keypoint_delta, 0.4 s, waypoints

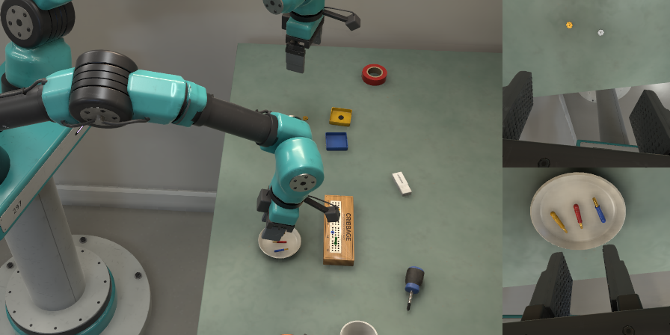R 24 1235 946, -27 96 1, -2 0 -100, 33. L 99 1061 1287, 0 100 0, -39 0 -92, 94. Camera 1297, -1 74 67, 100 1 0

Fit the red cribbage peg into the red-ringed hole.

R501542501500499480500499523 L500500500
